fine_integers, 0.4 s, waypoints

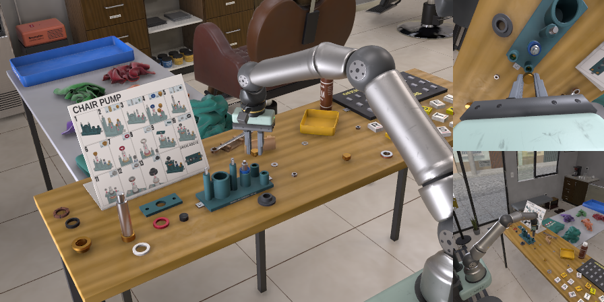R 680 72 95, 0 0 -100, 72 69 0, 22. Base. Camera -423 766 861, 76 -41 -51, -51 -86 -6
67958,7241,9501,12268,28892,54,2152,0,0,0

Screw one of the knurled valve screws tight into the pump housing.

67884,7578,9181,12272,28922,128,4,-2,-8,0
